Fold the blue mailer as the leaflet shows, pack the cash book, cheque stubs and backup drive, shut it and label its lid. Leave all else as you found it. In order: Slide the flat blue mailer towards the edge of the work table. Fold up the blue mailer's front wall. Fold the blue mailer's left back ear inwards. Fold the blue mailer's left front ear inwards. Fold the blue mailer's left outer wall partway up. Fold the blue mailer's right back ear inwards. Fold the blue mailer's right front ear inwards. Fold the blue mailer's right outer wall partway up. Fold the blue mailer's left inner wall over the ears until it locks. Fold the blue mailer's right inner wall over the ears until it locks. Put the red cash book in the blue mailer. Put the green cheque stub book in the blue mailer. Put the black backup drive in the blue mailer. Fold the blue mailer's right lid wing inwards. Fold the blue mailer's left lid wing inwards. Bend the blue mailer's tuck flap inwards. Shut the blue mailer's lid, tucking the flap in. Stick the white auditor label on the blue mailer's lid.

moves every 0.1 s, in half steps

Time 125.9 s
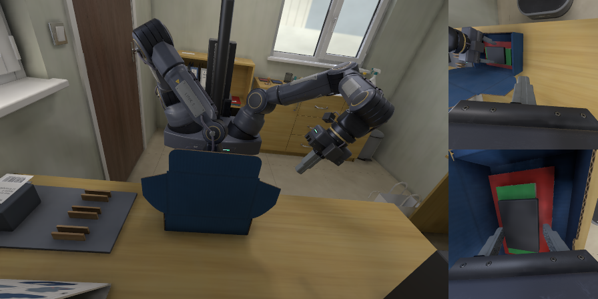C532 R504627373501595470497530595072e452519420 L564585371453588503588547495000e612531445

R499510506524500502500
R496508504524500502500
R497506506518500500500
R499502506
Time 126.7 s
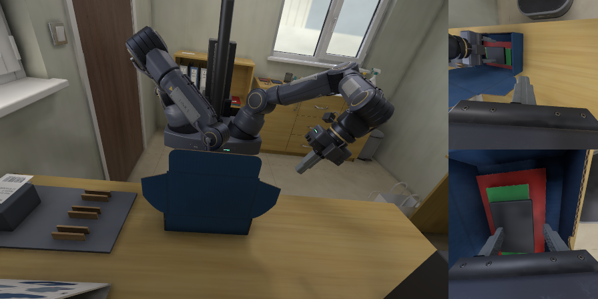C532 R503628374500599484497516599072e448524416 L564585371453588503588547495000e612531445

R498462504 L480482498484520504540
R498452504 L447452493459558508540
R498446502 L425430489441582510540
R498444496 L416424488435590513540e495520472
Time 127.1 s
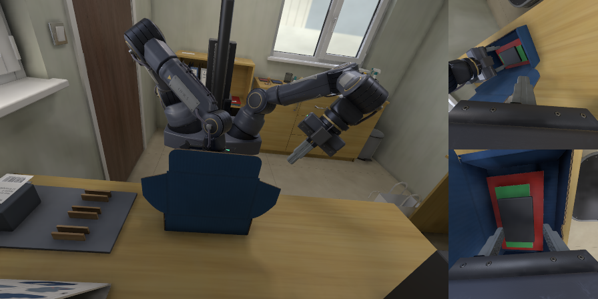C532 R503618375500599484497516599072e446520420 L553574369448585497571542444002e611531444

R477446490506516495460 L414424488433592513540e492528463
R438448486517546484460 L416424488435592513540e483530453
R406446483524568478460 L413434476441582512527e466530437
R396446482526576475500 L407452457451568511500
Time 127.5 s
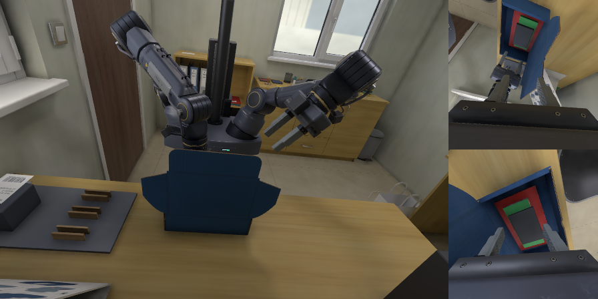C532 R489606371509600495533502594063e435517425 L534560364438578497517509402050e607537434

R404448481526574475500 L420476444471542507500
R402446480526576475460 L438496442486518503500
R402446480528576477460 L462506458
R403444477528576477468e448506523 L484504481
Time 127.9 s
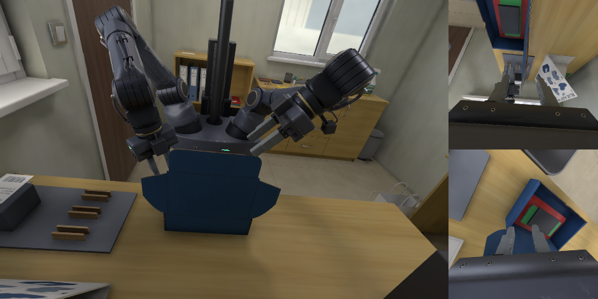C532 R468595367527596505577475559032e422515432 L523559353436576498503500400050e594540421

R405446477526574475500
R405446475524574476500
R427464455522564480500
R462494425517544486500
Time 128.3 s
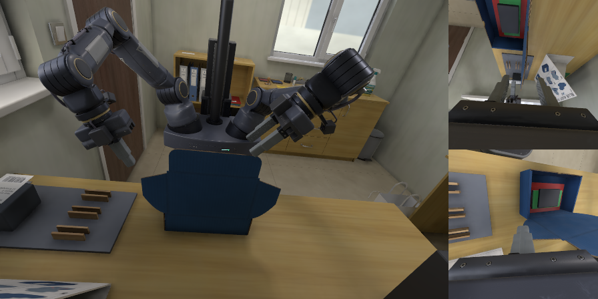C532 R450585358545589502589455510000e414517435 L523559353436576498504500400050e594540421

R497518412509524493500
R517526424
R517520452
R510510481
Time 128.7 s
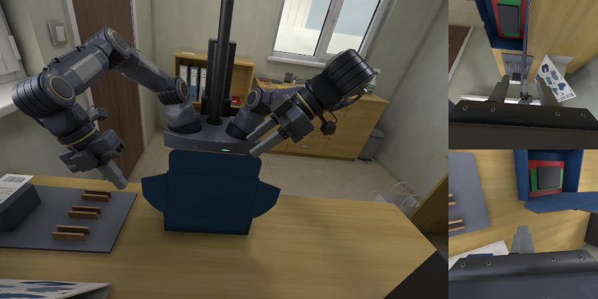C532 R452590344547588502588453503000e418529421 L523559353436576498504500400050e594540421

hold
R502500502
hold
hold
hold
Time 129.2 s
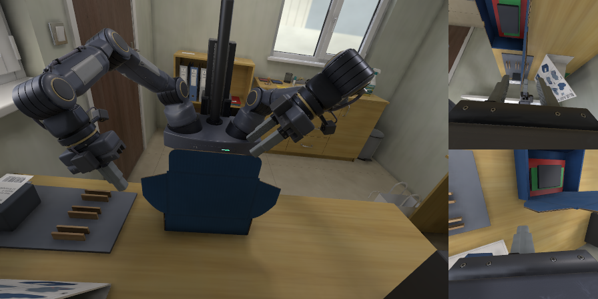C532 R453590344546589502588454503000e419529421 L523559353436576498504500400050e594540421

R502498502 L502498502
hold
R502498504
hold
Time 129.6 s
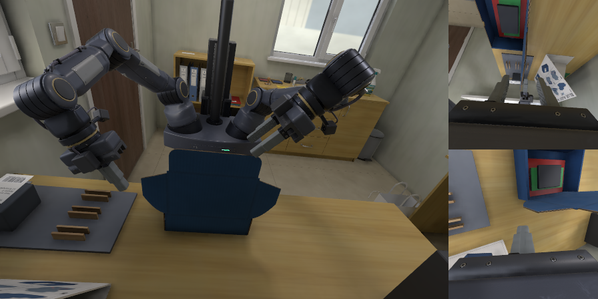C532 R453590344546589502588454503000e419529421 L523559353436576498504500400050e594540421

hold
R508502503 L492508501
R517504506 L482520500502502500500
R525506510 L474530501
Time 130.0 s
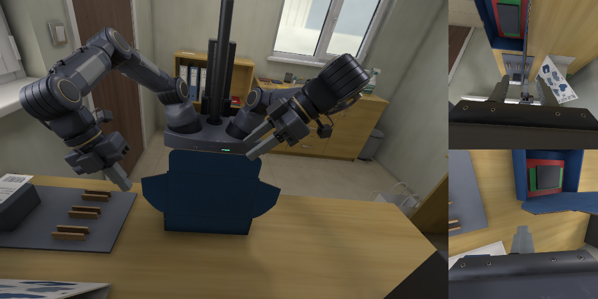C532 R455591344546589502588454503000e419529421 L521562353436576499503501400050e593541420

R531508511 L470536501502500500500
R533510513 L468538503
R531510511 L468536503e495522486
R525506510 L474528503
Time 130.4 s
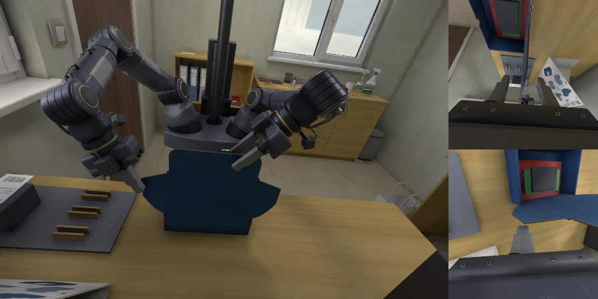C532 R462594346546589502589454503000e421527421 L514570353436577500503502400050e592545418

R521504508 L480522502
L490510501
hold
hold
L500498504500500500460
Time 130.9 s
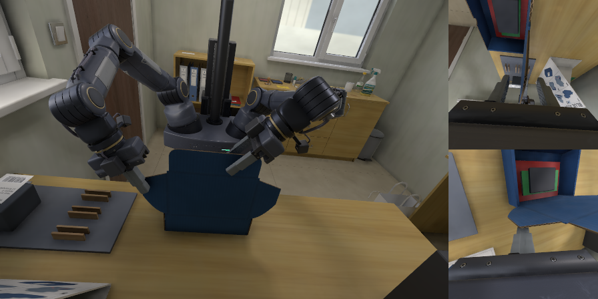C532 R464594347546589502588454503000e421526422 L512572353436577499503502400050e592546417

L500498504500500500460
L500498502500500500460
hold
L500500502500500500460
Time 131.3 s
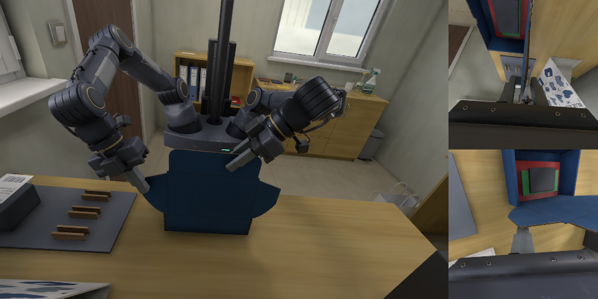C532 R464594347546589502588454503000e421527422 L512572353436577500503502400019e592546417

hold
hold
hold
hold
hold
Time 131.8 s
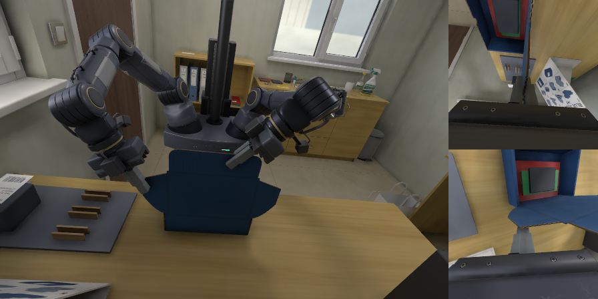C532 R464594347546589502588454503000e421527422 L512572353436577499503502400002e592546417

R497498514494504501500
R495500531488508501500
R496498543478512504500 L500498504
R501498548469514507500
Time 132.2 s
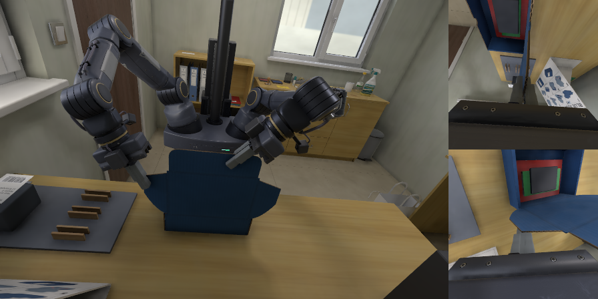C532 R463594350546589494589454503000e418519430 L512572353436577500503502400002e592546417

R511498551465514514500
R519500550468514519500
R532502543472510525500
R540502536477506528500
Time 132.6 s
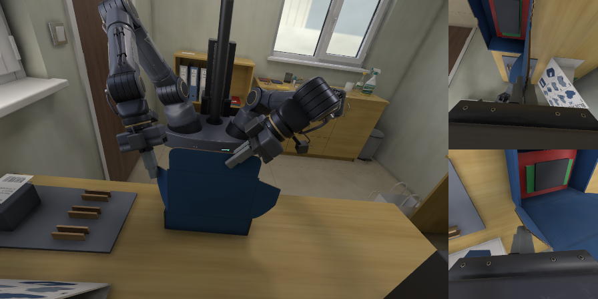C532 R467594361531589465595468503000e422506445 L512572353436577501501503400002e591547416

R549500527481504528500
R552500517486502525500
R559498504492502517500
R560498492497500508500 L500498500498496500500
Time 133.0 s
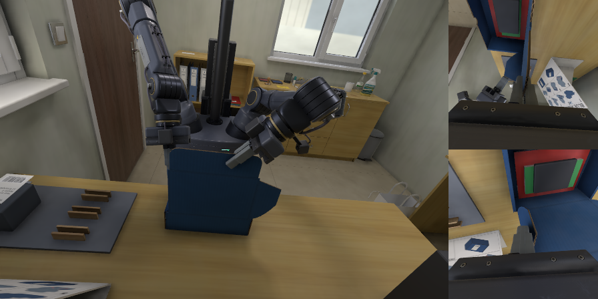C532 R477594364514588455599485503000e435500447 L512572353436577501501502400002e591547416

R556498476
R549498465e526518457
R535498466e516520462
R521498472
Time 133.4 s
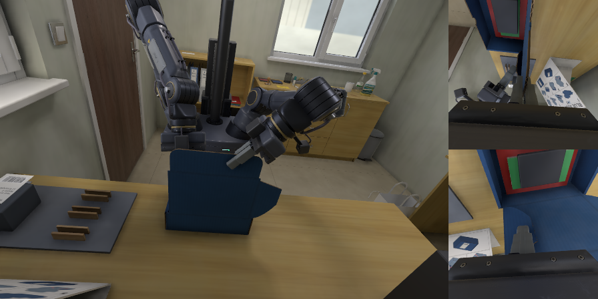C532 R487594358513588455599487503000e441503440 L512572353436577500503502400002e592546417

R511498485
R502498496
R489498513
R479496530 L496498504502502500538
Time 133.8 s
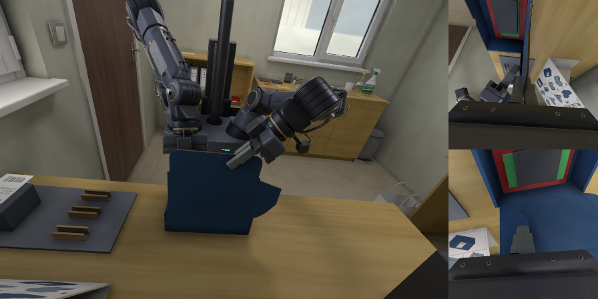C532 R488594357514588455599487504000e441503440 L512572352436577499504501400002e592546417

R468486541
R462474542 L498498504
R465454536
R473440529 L502494504
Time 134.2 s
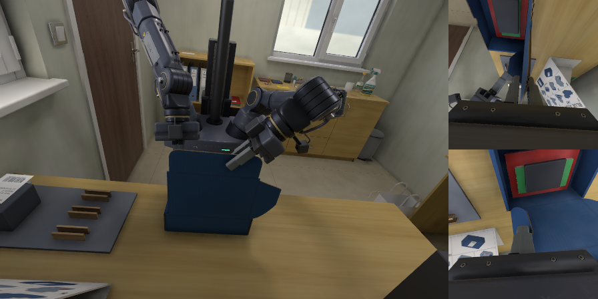C532 R481589365514588455599487504000e435499450 L512572353436577499503502400021e592546417

R480434526 L518476502
R484434522500496500540 L538458502502496500465
R493444509496468498540 L566454501514478497500
R502458496490438497540 L586464499528458495500
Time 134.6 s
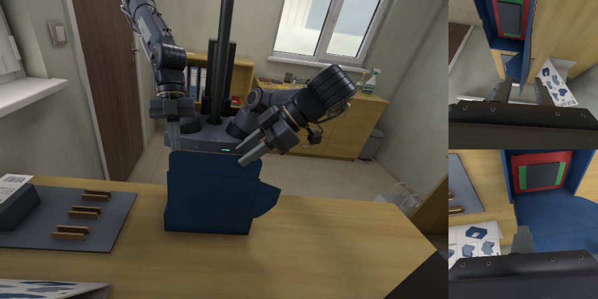C532 R478576369519588455598486514000e429497459 L520565353436577499510506401034e593542420

R503462488487424495540 L592488495542438494500e527478529
R503464490485422495540 L590514497551424491500e525484528
R503464492485420495537 L592526495557416490500e520486524
R503462494485416495500 L594528497559412490500
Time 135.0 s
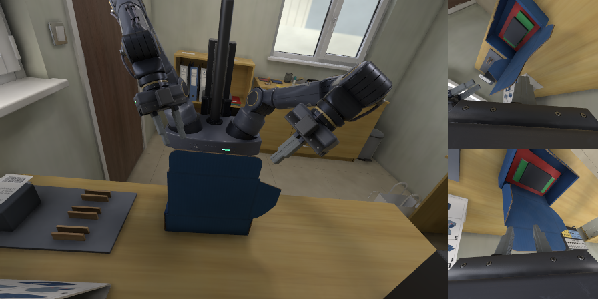C532 R478568366545583465575487565042e421501457 L540566351443582495559536427000e599538426

R501460494483414496500 L594530497559410490500
R499460494483416496500 L590538497559412490500
R500462496485418495500 L558558492545434491500
R500464496485418495500 L523586486530458495500
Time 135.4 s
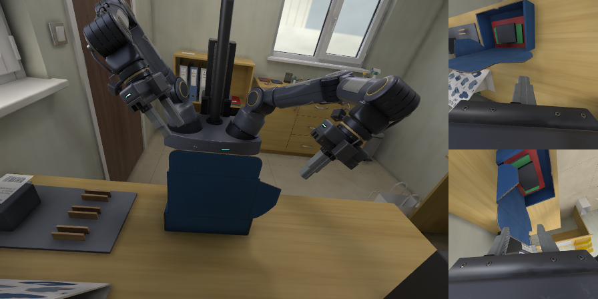C532 R478559365562578490522495597050e416509444 L558575350452588497587548492000e600536428

R519480484490444497500 L496588484514480497500e502540478
R545496471496476498500 L489566487
R563506466 L489534495
R564508461
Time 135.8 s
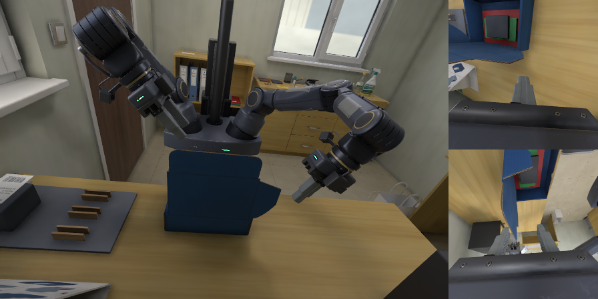C532 R486557359564577504496499600050e421517430 L557590347453588499588547503000e600542424

R555506466500502500500 L498500502500500500500
R544504474
R524502483
R508500495
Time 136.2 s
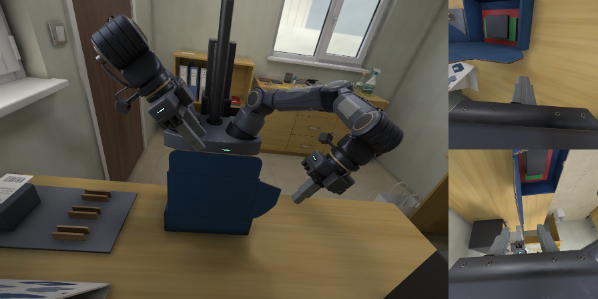C532 R496559352564577504496498600050e428521423 L557591347453588499588547503000e600542424

hold
hold
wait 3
R498498504
hold
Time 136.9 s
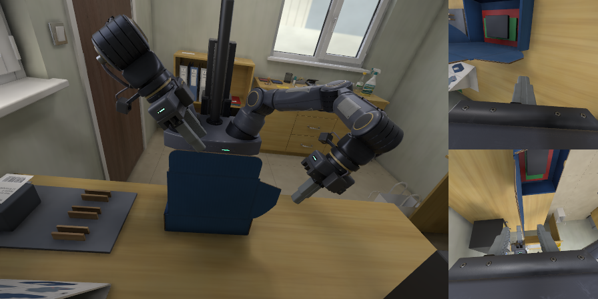C532 R496559352564577503497499600050e428521423 L557590347453588499588547503000e600542424

hold
R508508499 L492500505
R518520498502500500500 L482504506
R526530501 L475508507
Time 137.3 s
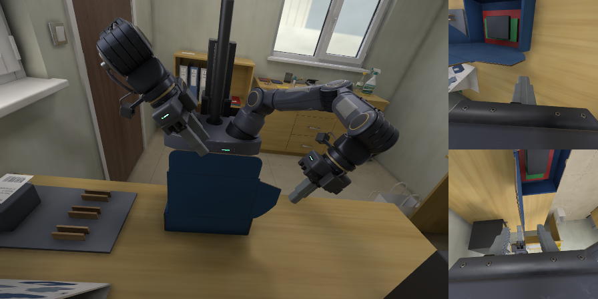C532 R498562352564577504497498600050e429522422 L554591347453588499588547503000e600542424

R530536503 L469508507
R535538505 L467508509
R533538505 L469508507
R524530504 L475508507
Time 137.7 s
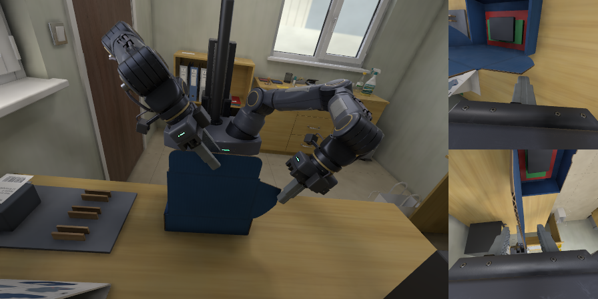C532 R505569352564577504496498600050e431524420 L548593348453588499588547503000e600542424

R517522504 L480506506
R508512503 L490502505
L496498502
R500498502
R500498502500500500460
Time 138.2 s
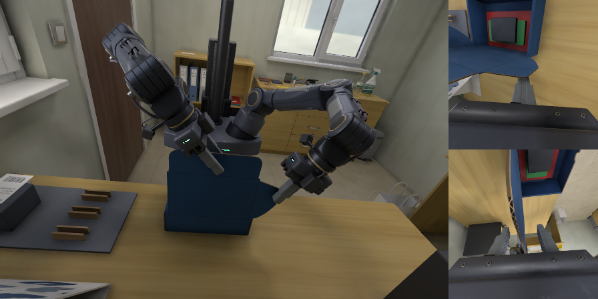C532 R507572352564577504497498600050e432524419 L546594349453588499588547503000e599542424

R498498502500500500460
R498498502500500500460
hold
R500498502500500500460
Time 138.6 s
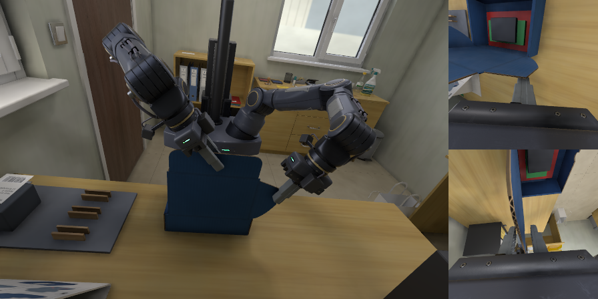C532 R507572352564577504497498600019e432524419 L546594349453588499588547503000e599542424

hold
hold
hold
hold
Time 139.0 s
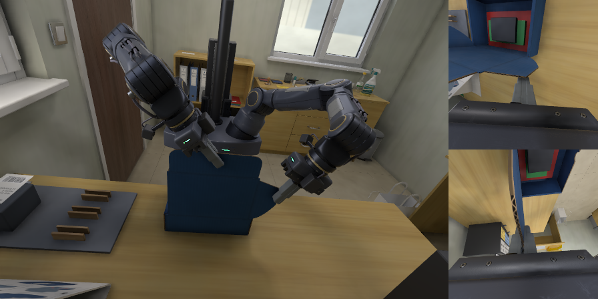C532 R507572352564577504497497600002e432524419 L546594349453588499588547503000e599542424

R498498504
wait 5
L498498502
hold
hold
hold
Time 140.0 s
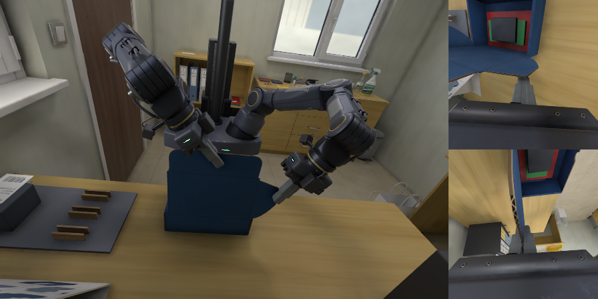C532 R507572352564577504497498600002e432524419 L546594349453588499588547503000e599542424

L502498516494496499500
L503498530488492497500
L502496542477488494500e542462562
L495498547469486489500
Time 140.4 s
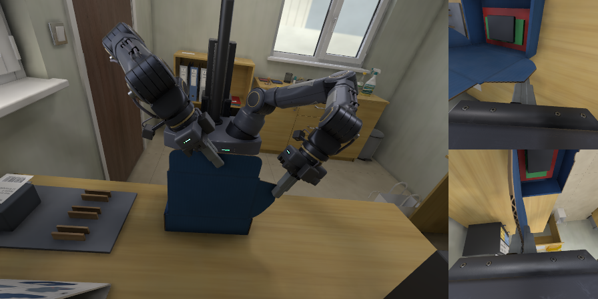C532 R508572353564577505496497600002e432524419 L546594355457589484590544503000e605536432

L485498550468486485500
L475500549470486479500
L464500542473490475500
L457500534479494472500
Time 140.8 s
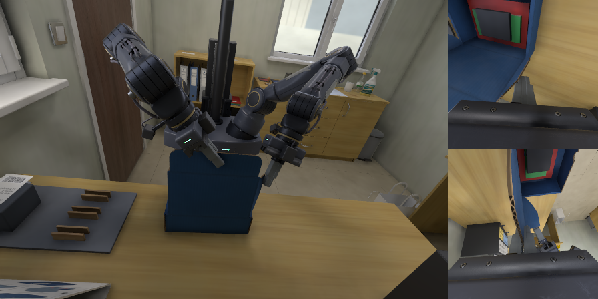C532 R508572353564577506495497600002e432525419 L540594363473588461595530503000e603520445

L450500523485496471500
L445498514489496473500
L444498500494498480500e450494463
L441496488497500490500
